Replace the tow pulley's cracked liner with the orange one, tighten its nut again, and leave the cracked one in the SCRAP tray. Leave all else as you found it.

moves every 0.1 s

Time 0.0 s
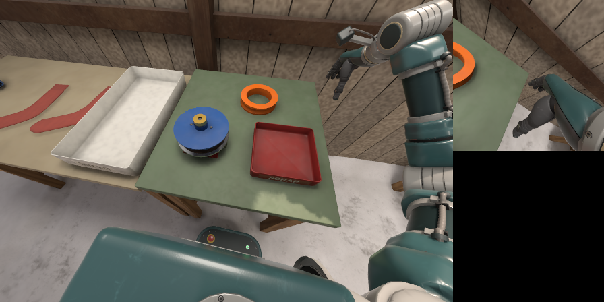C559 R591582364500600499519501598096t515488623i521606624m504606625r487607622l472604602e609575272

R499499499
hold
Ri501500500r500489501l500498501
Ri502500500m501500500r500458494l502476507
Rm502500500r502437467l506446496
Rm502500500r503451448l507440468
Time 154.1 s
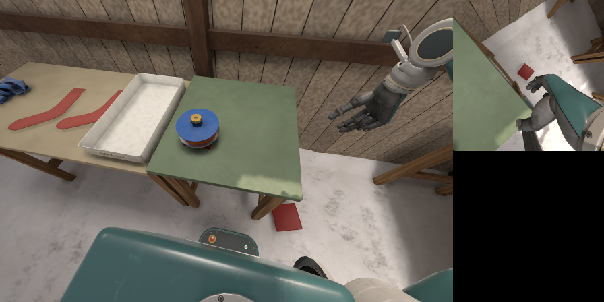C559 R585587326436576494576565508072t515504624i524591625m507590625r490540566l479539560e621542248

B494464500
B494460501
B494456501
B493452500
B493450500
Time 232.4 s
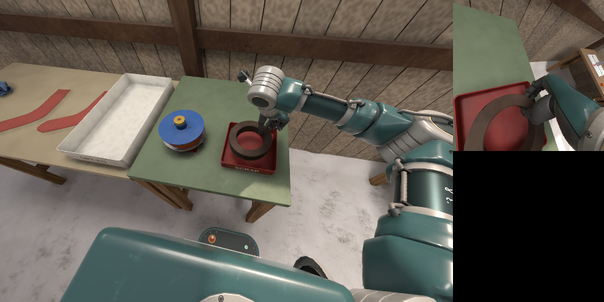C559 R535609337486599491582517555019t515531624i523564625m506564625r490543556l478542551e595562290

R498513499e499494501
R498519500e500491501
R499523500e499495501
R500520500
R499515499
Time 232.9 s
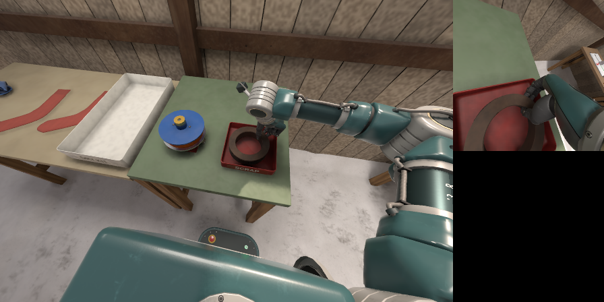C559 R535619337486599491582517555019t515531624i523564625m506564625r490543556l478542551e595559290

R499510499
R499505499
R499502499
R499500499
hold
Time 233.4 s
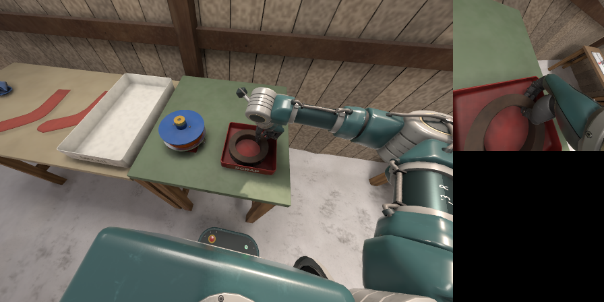C559 R535622337485598491582517555018t515531624i523564625m506564625r490543556l478542551e595561290

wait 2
R499499499500500499500t501516495i499491497m500494498
Rt500499500i500499500m500499500
R498498499500500500500i500501500m500501500
R499497499t500499500i500502500m500502500
R499497499t500499500i500502500m500502500
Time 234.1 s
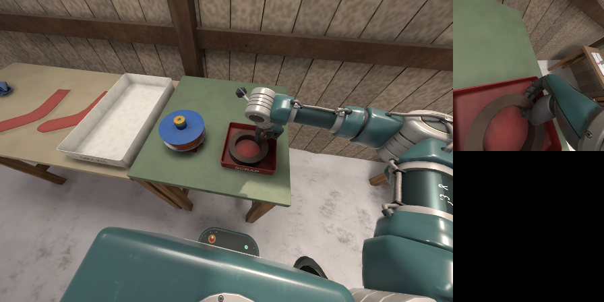C559 R535622337486599491582517555023t515528624i523566625m506566626r490543556l478542551e595561290

R499497499t500498500i500502500m500503500
R499494499t500491500i500508500m500508500r500498503l500498503
R499490499t500489500i500511500m500510500r500497504l500499503
R499484499i501508500r500498506l501498505e502488500
R499478500l501500503
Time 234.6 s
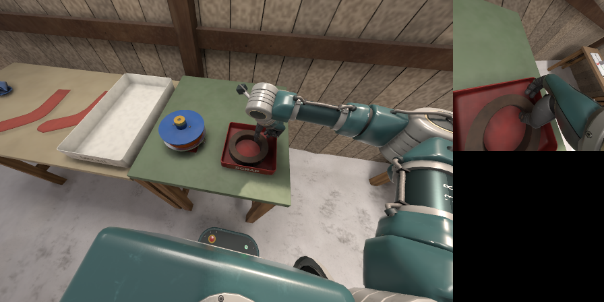C559 R535618337486599490582517555044t514518624i523577625m506576626r490540560l478540554e595559290

R502469499500499500500l500500503e504479498
R507462498500498499500t501499500r500500502l500500502
R519456497501495498500r500500502e516466485
R530455496502492498500r500500502l500500501e524467475
R537456496503490497500r500500502l500500501
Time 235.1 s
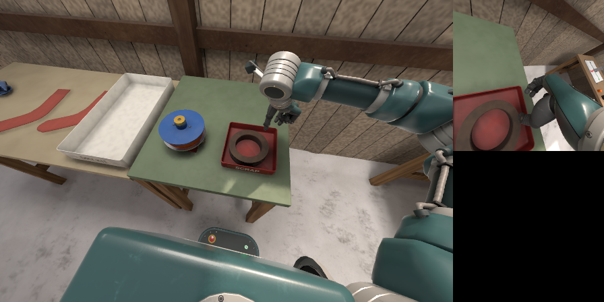C559 R543599336488599491578515561046t515516624i524577625m506577626r490540564l478540558e602545285

R538462495502490497500
R530471496502492497500
R521480497501494498500l501499501
R511489498
R505494499
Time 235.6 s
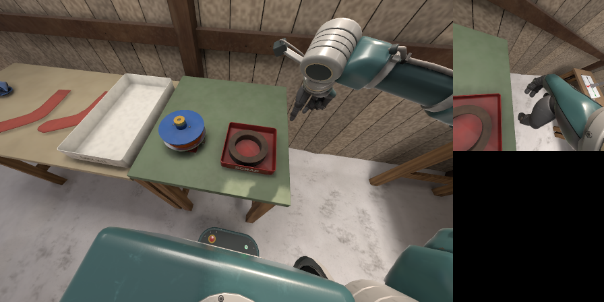C559 R557586335493599492570511570046t515516624i524577625m506577626r490540566l479539559e611540273

R500497499501499500500
hold
hold
hold
R499500500
hold
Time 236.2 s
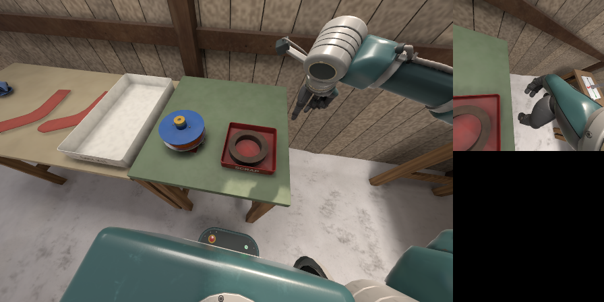C559 R558585335493599493570510571046t515516624i524577625m506577626r490540566l479539559e611540272

hold
hold
hold
hold
hold
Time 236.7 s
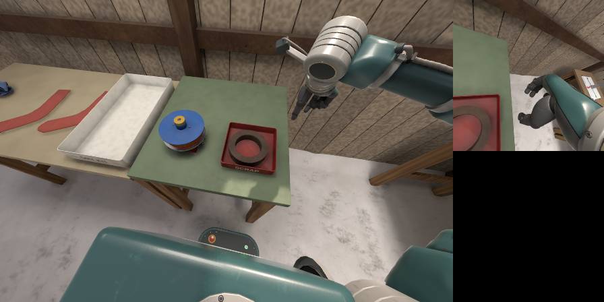C559 R558585335493599493570510571046t515516624i524577625m506577626r490540566l479539559e611540272

hold
hold
hold
hold
hold
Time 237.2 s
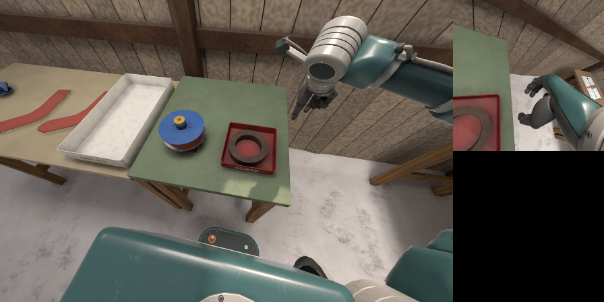C559 R558585335493599493570510571046t515516624i524577625m506577626r490540566l479539559e611540272

done
